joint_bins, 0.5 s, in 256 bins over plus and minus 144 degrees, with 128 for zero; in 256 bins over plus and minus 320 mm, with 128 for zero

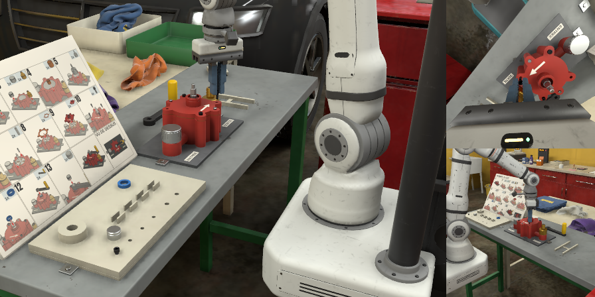R joints 24 4 121 0 55 -164, 415 -158 104, 0 0 -100, 65 76 0, 8. Torso joints 441. Camera -94 989 558, 35 -83 -44, -92 -40 1

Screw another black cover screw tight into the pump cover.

128 129 129 128 126 128 0 128
